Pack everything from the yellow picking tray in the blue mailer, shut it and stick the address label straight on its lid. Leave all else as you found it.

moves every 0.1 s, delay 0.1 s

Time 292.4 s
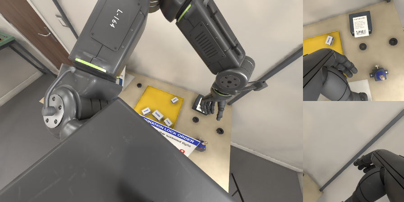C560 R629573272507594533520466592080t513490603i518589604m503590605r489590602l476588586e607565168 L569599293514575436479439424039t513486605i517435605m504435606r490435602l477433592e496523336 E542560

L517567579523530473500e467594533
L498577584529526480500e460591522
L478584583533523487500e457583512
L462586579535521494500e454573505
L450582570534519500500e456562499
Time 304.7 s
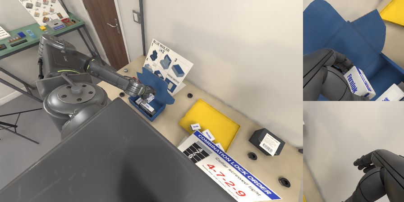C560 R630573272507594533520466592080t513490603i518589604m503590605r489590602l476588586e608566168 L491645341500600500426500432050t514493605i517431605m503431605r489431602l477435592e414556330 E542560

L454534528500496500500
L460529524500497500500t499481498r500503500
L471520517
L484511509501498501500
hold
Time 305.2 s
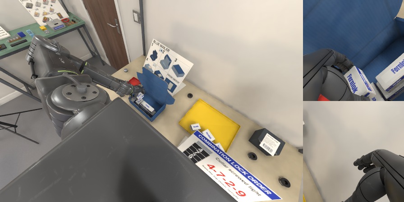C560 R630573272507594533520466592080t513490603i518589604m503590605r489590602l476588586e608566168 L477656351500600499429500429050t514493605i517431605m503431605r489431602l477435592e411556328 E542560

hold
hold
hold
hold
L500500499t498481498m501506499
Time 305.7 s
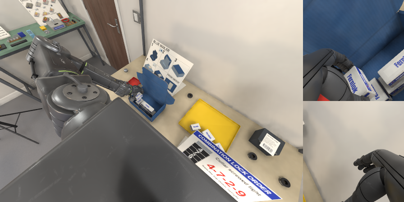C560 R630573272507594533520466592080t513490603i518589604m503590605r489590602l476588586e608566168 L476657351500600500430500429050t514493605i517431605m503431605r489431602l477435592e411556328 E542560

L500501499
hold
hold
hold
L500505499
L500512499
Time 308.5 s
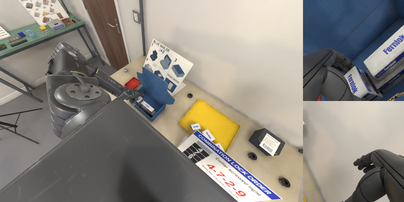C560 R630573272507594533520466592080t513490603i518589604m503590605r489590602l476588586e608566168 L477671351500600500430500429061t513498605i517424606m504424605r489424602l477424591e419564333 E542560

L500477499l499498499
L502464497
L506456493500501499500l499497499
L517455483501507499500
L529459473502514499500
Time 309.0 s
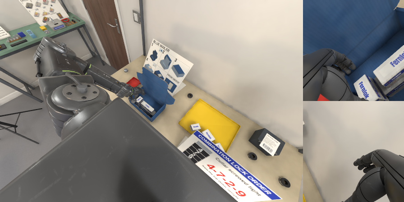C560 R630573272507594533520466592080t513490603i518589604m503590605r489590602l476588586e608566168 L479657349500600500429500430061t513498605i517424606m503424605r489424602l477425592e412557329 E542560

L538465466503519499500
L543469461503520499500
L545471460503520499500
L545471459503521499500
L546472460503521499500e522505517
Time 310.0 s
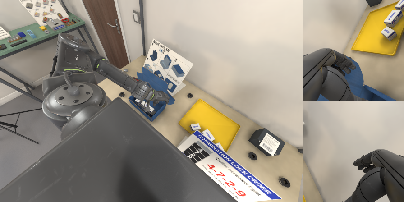C560 R630573273507594533520466592080t513490603i518589604m503590605r489590602l476588586e608566168 L519633321505600509402506483061t513498605i517424606m503424605r489424602l477424591e430559340 E542560

L562485493503521499500e563491524
L562488499504521499500
L563490505504520499500
L563492507503520499500
L563493509503520499500
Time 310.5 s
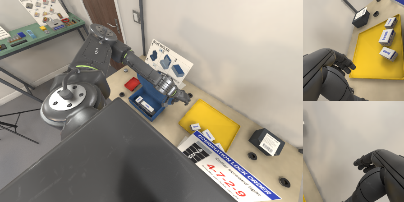C560 R630574272507594533520466592080t513490603i518589604m503590605r489590602l476588586e608566168 L545628320508599512401506514061t513498605i517424606m503424605r489424602l477424591e457554348 E542560

L561493509503519498500
L554493509503517498500e564467494
L544494508502513498500
L527495506502508499500
L512496503
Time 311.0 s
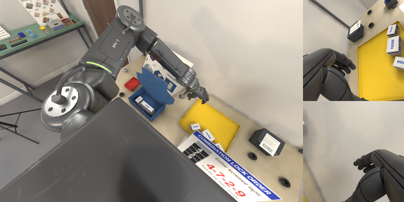C560 R629574272506594533520466592080t513490603i518589604m503590605r489590602l476588586e607565168 L567626324512598513407507537061t513498605i517424606m503424605r489424602l477424591e481542346 E542560

hold
hold
hold
hold
hold
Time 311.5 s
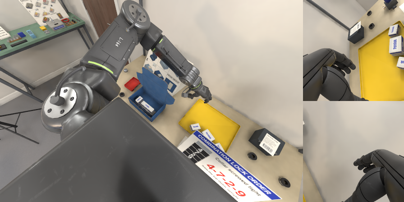C560 R630573272507594533520466592080t513490603i518589604m503590605r489590602l476588586e608565167 L568626324512598513408507538061t513498605i517424606m503424605r489424602l477424591e483541345 E542560

hold
L498500499
hold
L497500500
hold
hold
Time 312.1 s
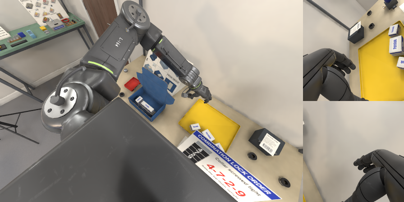C560 R630573272507594533520466592080t513490603i518589604m503590605r489590602l476588586e608565168 L568626324512598513408507537061t513498605i517424606m503424605r489424602l477424591e483541346 E542560

hold
hold
B503494494
B508483484
B513471474
B517462465
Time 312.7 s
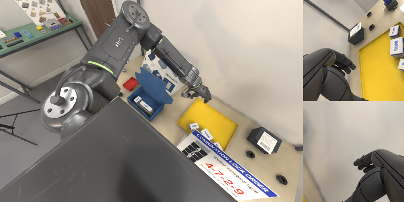C560 R630573272507594533520466592080t513490603i518589604m503590605r489590602l476588586e612566164 L569626324513598513408508537061t513498605i517424606m503424605r489424602l477424591e490541344 E542560

B521454457
B523448452
B524445451
B524445451
B522449453
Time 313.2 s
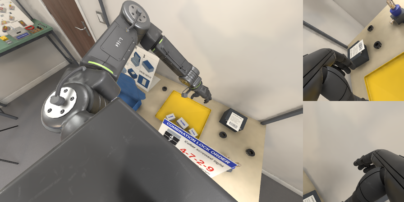C560 R629574272506594533520466592080t513490603i518589604m503590605r489590602l476588586e609565164 L568626324512598513408506537061t513498605i517424606m503424605r489424602l477424591e487541344 E542560

B519455458
B516464466
B512474476
B507485487
hold
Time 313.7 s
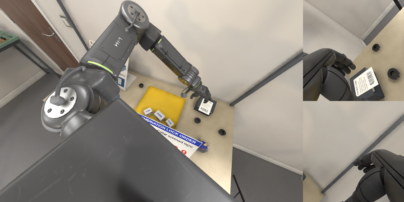C559 R628574273506594534520466592080t513490603i518589604m503590605r489590602l476588586e605565169 L566626324512598513407506537061t513498605i517424606m503424605r489424602l477424591e480541347 E542560

hold
hold
hold
hold
hold
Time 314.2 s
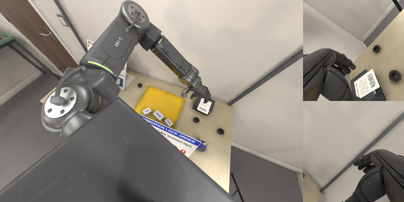C560 R630573272507594533520466592080t513490603i518589604m503590605r489590602l476588586e609566167 L568626324512598513408507537061t513498605i517424606m503424605r489424602l477424591e484541345 E542560

hold
hold
hold
hold
hold
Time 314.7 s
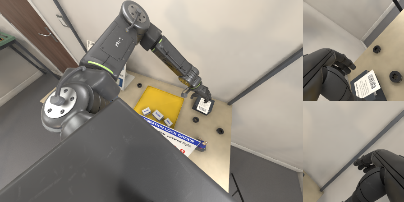C560 R629573272507594533520466592080t513490603i518589604m503590605r489590602l476588586e608565167 L568626324512598513408507537061t513498605i517424606m503424605r489424602l477424591e483541345 E542560

hold
L491505495501504500500t500502500i500498500m500498500r500498500l500496499
L481514491501507500500
L468525486501512500500i500498500
L460534483502515501500
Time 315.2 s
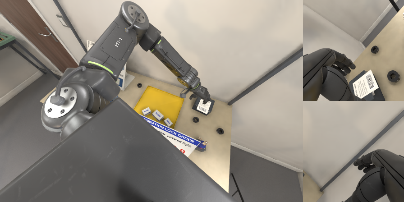C560 R629574272506594533520466592080t513490603i518589604m503590605r489590602l476588586e607565168 L564629322513598513409506542064t512499605i517423606m503423605r489422602l477421590e480543347 E542560

L456539481502518501500
L455541480502518501500
L455541479502519501500
L455541479502518501500
L455541479502518501500
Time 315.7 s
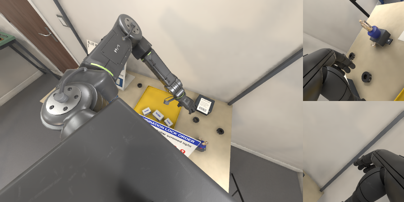C560 R630574272507594533520466592080t513490603i518589604m503590605r489590602l476588586e608566168 L547645315515598513423504564065t512500605i517422606m503422605r489422602l477420590e474552348 E542560

L456539480502518501500
L461534482502516501500
L468528486502513501500
L479518491
hold
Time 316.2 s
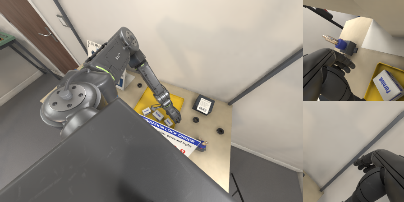C560 R630573272507594533520466592080t513490603i518589604m503590605r489590602l476588586e608566168 L531660307517598512440501580065t512500605i517422606m503422605r489422602l477420590e471560347 E542560

L496502498500501500500
hold
hold
hold
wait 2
Le497502500
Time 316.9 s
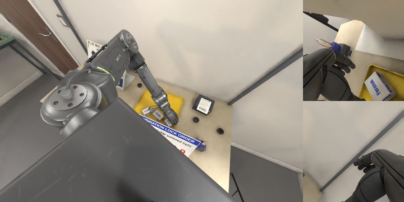C560 R630574272507594533520466592080t513490603i518589604m503590605r489590602l476588586e608566168 L529661307517598512441500581065t512500605i517422606m503422605r489422602l477420590e471561347 E542560

Le495505499
Le491508499
L499500499e487510499
Le479517497
Le471525494
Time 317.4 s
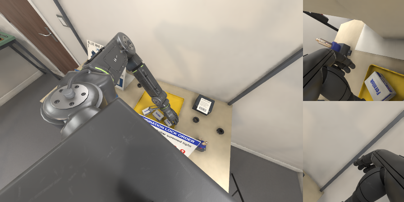C560 R630574272506594533520466592080t513490603i518589604m503590605r489590602l476588586e608566168 L530661307517598512441500581065t512500605i517422606m503422605r489422602l477420590e466564347 E542560

Le465530491
Le466532488
Le475524490
hold
hold
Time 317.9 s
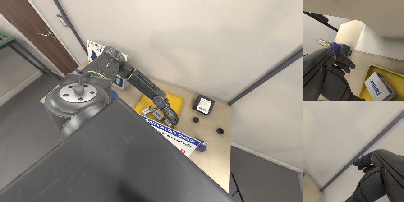C560 R630573272507594533520466592080t513490603i518589604m503590605r489590602l476588586e608566168 L530661307517598512441500581065t512500605i517422606m503422605r489422602l477420590e454575343 E542560

hold
hold
hold
L498507499
L498515499
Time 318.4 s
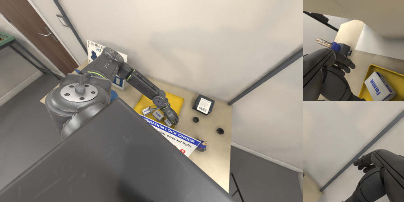C560 R630573272507594533520466592080t513490603i518589604m503590605r489590602l476588586e608566168 L529663307517598512441500581065t512500605i517422606m503422605r489422602l477420590e454576343 E542560

L499526499500501500500
L499532499
L499534499
L499531499501500500500
L499523500
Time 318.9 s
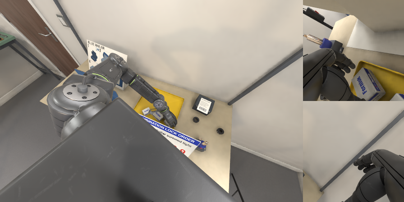C560 R630573272507594533520466592080t513490603i518589604m503590605r489590602l476588586e608566168 L529676306517598512442500582065t512500605i517422606m503422605r489422602l477420590e458582340 E542560

L499516499
hold
hold
L499501500
L499500500
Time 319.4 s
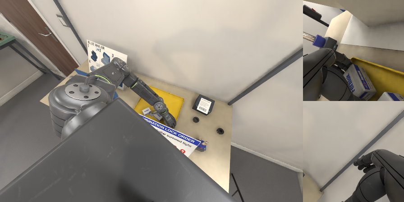C560 R630573272507594533520466592080t513490603i518589604m503590605r489590602l476588586e608566168 L529679307517598512442500581065t512500605i517422606m503422605r489422602l477420590e460585339 E542560

hold
hold
Lt500496500i500504500m500505500r500505500l500510502
hold
Lt500496500m500505500r500505500l500508501
Lt500496500i500504500m500505500r500505500l500505500
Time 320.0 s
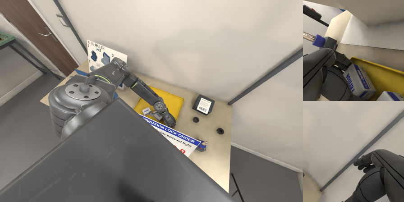C560 R630573272507594533520466592080t513490603i518589604m503590605r489590602l476588586e608566168 L529679307517598512442500581057t513496605i517426606m503427605r489427602l477430592e460585339 E542560

Lt500496500m500505500r500505500l500505500
Lt500496500i500504500m500505500r500505500l500505500
Lt500501500i500504500m500499500r501500500l500505500
Li500504500r500499500l500505500
Lt500497500i501500500m500501500r500501500l500497500
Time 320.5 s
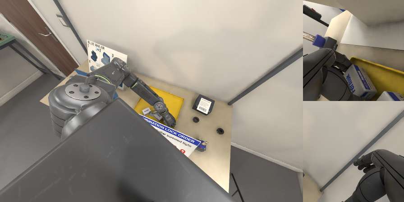C560 R630573272507594533520466592080t513490603i518589604m503590605r489590602l476588586e608566168 L529679307517598512442500581054t513496605i517430606m503429605r490430602l477438592e460585339 E542560

Lt500488500i500503500m500504500r500501500
Lt501481498i500506499m500506499r500502500
Lt501480498i499508499m501506499r500503500
L499499499i500510499m501507499l500501500
Li500511499m500508499
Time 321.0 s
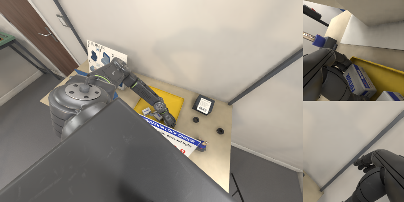C560 R630573272507594533520466592080t513490603i518589604m503590605r489590602l476588586e608566168 L529679307517598512442500581050t513493605i517430605m503430605r489430602l477434592e460585339 E542560

L499493499
L499483499t500481498
L499469499e494481509
L499458500
L499448501500501499500
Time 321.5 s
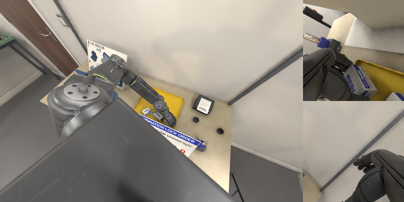C560 R630573272507594533520466592080t513490603i518589604m503590605r489590602l476588586e608566168 L529670307517598512442500581050t514493605i518430605m503430605r489431602l477435592e457579342 E542560

L499443503501503499500
L499439505502505498500
L499437507502507497500
L500435508503509497500t498481498m501507499
L500435510503509496500e484466504
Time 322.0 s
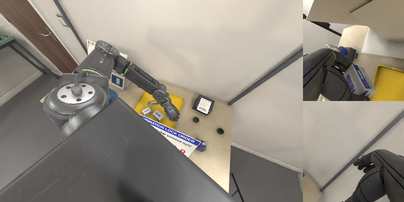C560 R630573272506594533520466592080t513490603i518589604m503590605r489590602l476588586e608566168 L530645309521597514448499585050t514493605i518430605m503430606r489431602l477435592e449566345 E542560

L500435510503510496500
L500435510503510496500
L500435510503510496500
L500434511504509496500
L500439510504509497500
